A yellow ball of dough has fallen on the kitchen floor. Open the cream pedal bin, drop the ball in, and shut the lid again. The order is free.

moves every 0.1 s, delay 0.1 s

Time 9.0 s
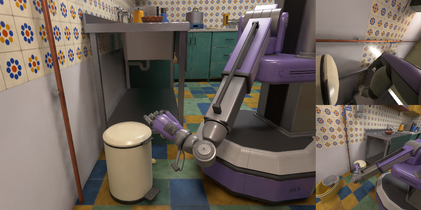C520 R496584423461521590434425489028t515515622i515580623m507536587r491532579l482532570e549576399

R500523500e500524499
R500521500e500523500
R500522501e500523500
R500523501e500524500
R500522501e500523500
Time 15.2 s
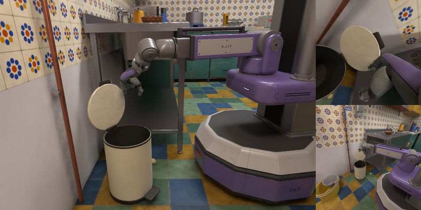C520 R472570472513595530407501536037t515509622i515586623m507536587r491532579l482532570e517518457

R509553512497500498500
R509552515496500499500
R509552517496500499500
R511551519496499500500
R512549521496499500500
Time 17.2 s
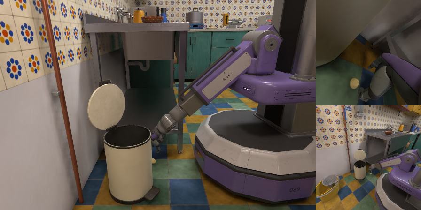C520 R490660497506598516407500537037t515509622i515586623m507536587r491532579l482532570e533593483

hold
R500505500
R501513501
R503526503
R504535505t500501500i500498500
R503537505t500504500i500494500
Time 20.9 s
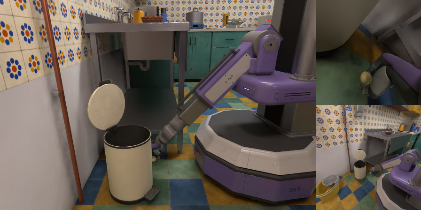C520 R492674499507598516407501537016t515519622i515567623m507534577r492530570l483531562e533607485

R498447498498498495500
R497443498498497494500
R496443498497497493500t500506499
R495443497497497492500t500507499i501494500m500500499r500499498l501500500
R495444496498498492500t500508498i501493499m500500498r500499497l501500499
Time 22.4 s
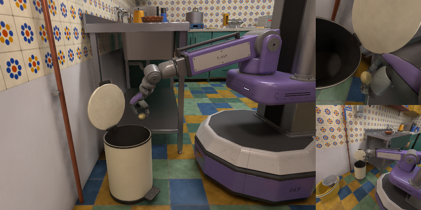C520 R480598477520597513408514537014t514521622i516567623m507533573r492529567l483530559e520540471

R481502450500501515500t502508499m500500499r500500497l501501500
R481515452499501515500
R482524456499501513500
R485532467499501510500
R490535479499500506500
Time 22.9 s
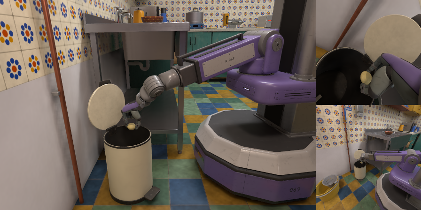C520 R471601455499599513408494540014t515521622i516567623m507533573r492529566l483531558e521546450

R496528491499500503500
R499518497t500506499i500494499r499500499
R500508500t500502500i500498500r500500499l500500501
Rt500499500i500501500r501500500l501500500
Rr501500500l501500500
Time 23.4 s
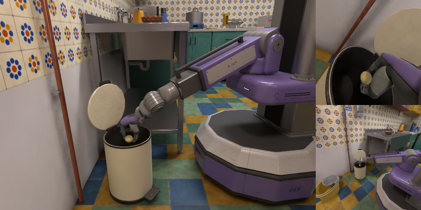C520 R468614449494599513409489540015t515520622i515568623m507533573r492529566l483531558e519557445

Rt500499500i500501500r500500499l501500500
Rt500499500i500501500r499500500l499500500
Rt500497500i500503500l499500500
Rt500494500i500509500m500501503r499500503l500500502
Rt500495500i500509500r499501507l500500508
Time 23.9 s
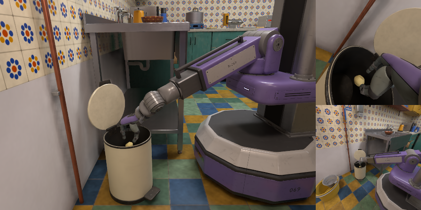C520 R468613449494599512409489540018t515518622i516570623m507533573r492529566l482531558e519557445

Rt500498500m500500508l500501506
Rt500501500m499500507r499502505l500500506
Rt500502500m499503508r500501503l500500505
Rt500502500m499503507r500501503l500500505
Rm500501503l500502505
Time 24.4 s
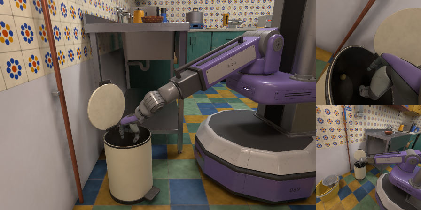C520 R468613450494599513409489540026t515515622i516579623m506534581r491531574l482531566e519557445

Ri499500500m500501503r500500502l500501502
Rr500500502l500501502
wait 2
R500492501
R500483501
R500468502501500500500
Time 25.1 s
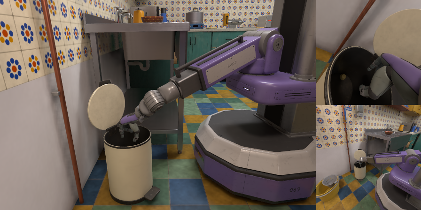C520 R468612450494599513409489540027t515516622i515579623m506536586r492531578l481532570e519557445

R499456503
R498447506502500500500
R497444508503499500500
R497443510503499500500
R497443510503499500500
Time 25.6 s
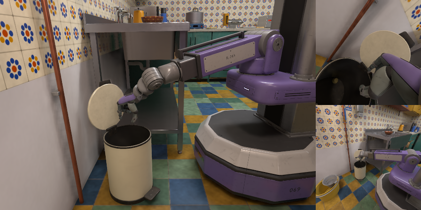C520 R467591452494599515409488539027t515516622i515579623m506536586r492531578l481532570e520539446

R497443511504499499500
R496443511504499499500
R494444511505499500500
R492444511505499500500
R489445513506499500500
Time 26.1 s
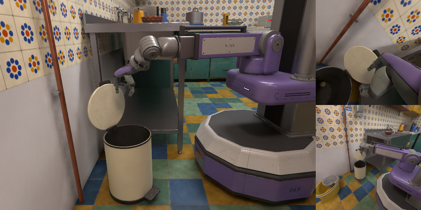C520 R465563457495598521408487537027t515516622i515579623m506536586r492531578l481532570e518517449

R484447514507498499500
R475455515510498499500
R466468515512497499500
R464491513511497499500
R467511509509498499500
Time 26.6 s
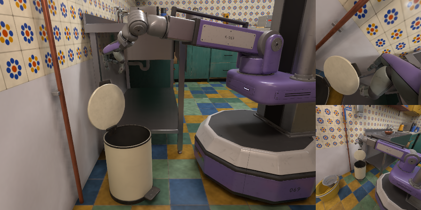C520 R453538465495593536406483530027t515516622i515579623m506536586r492531578l481532570e508499450

R479524503506499500500
R489527499
R495526498
R497523498
R498518498
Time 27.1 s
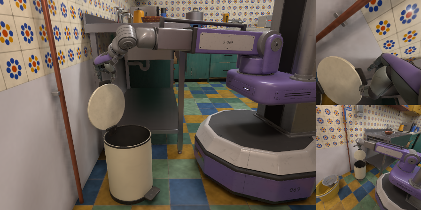C520 R445550466495590543406482528027t515516622i515579623m506536586r492531578l481532570e499509448

R498514498
R499507499
hold
hold
R500499501
hold
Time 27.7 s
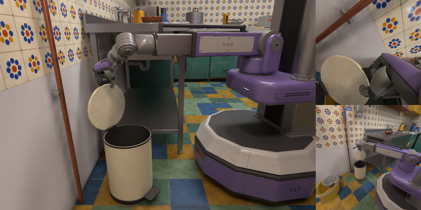C520 R444555465495590543406481528027t515516622i515579623m506536586r492531578l481532570e498514447

hold
R506499497502500501500
R512499493504500502500
R520500486508501503500
R527502482511502504500
R535507476514502506500
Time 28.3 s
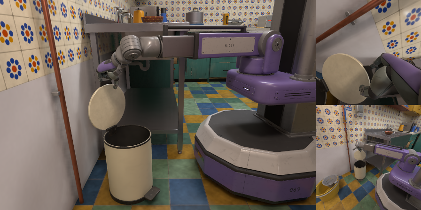C520 R448555462493588548406478527027t515516622i515579623m506536586r492531578l481532570e502516443

R540512473516502507500
R542518471517502508500
R542523471517501509500
R540529473516501509500i501499500
R538534475515501510500
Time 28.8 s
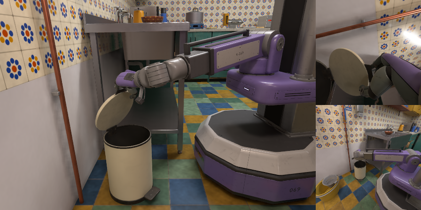C520 R469563449482568571412456520027t515516622i515579623m506536586r492531578l481532570e523532426

R535540476515500510500
R532545478515500511500
R528549482515500511500
R524551485514500511500i499501500
R518550489513499511500
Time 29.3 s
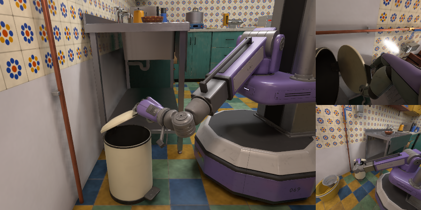C520 R485583438471542586423436505026t515516622i516578623m506536587r492531578l481532570e539563413

R512545493510499510500
R508535496508499507500
R505524498505500505500
R502514500503500503500
R501509500
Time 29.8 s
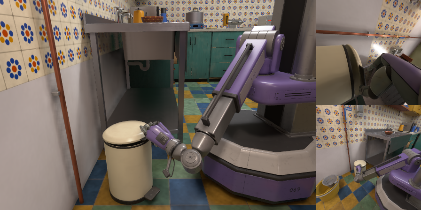C520 R490601435464524590433426493027t516516622i515579623m506536587r492531578l481532570e543591409

R501505500501500501500
R501504500501500501500t499501499
R500503501
R500503501501500500500
R500503500501500501500t498501500
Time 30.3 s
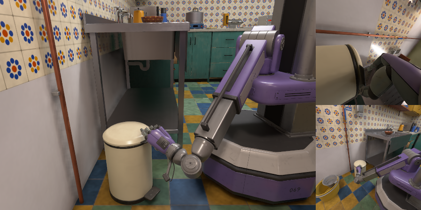C520 R490603435464521591435425491027t516516622i515579623m506536587r492531578l481532570e543596409

R501503500
R500503500
R500503500501500500500
R500504500t501500500
R501503498
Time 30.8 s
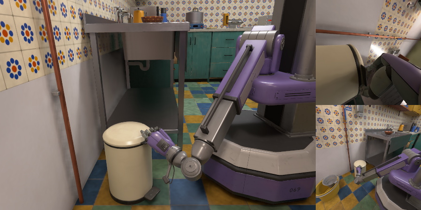C520 R490605435463519591435424490026t514517622i515579623m506536587r492531578l481532570e543599409

R505501490
R509498479t500495500i500504500
R513491467t500492500i500507499
R516483460t500489500i500510499
R516478461t500488500i500511498
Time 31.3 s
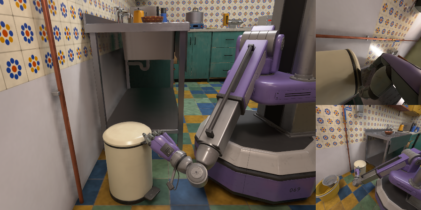C520 R495604425463519591435424490034t515511622i515584623m506536587r492531578l481532570e546599402

R513477468t500490500i500509498
R509482479t500494500
R505487487
R502494495500500501500
R501497498
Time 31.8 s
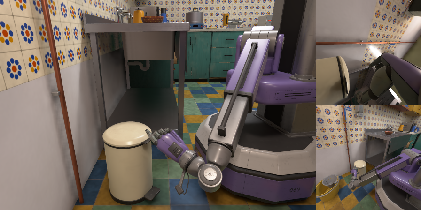C520 R500596413463519591435424490050t515500622i515594621m506536587r492531578l481532570e550591390

hold
hold
hold
hold
hold
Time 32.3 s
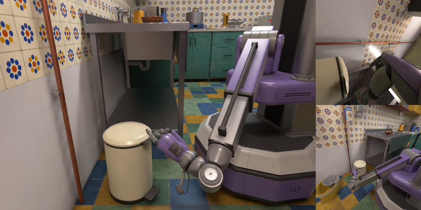C520 R500595412463519591436424490050t515500622i515595621m506536587r492531578l481532570e551591389

hold
hold
hold
hold
hold
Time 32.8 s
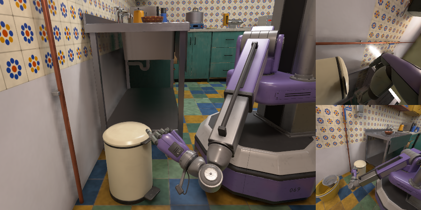C520 R500595412463519591436424490050t515500622i515595621m506536587r492531578l481532570e551591389

done
